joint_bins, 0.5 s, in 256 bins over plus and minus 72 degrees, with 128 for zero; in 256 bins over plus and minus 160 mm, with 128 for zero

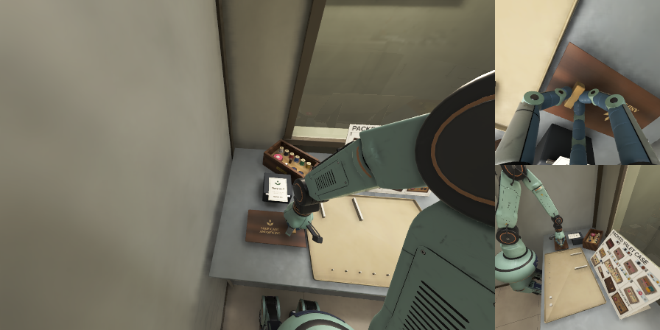R joints -12 14 136 -4 23 -74, 304 68 39, -1 0 -100, 0 100 0, 8, tips 0 -17 146, 6 7 143, -6 7 142. Torso joints 268. Base. Camera 52 217 665, 66 6 -75, 9 -100 0

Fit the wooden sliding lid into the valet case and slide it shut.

145 106 125 134 152 109 0 128 128 128 125 128 125 131 128 126 128 128 128 128
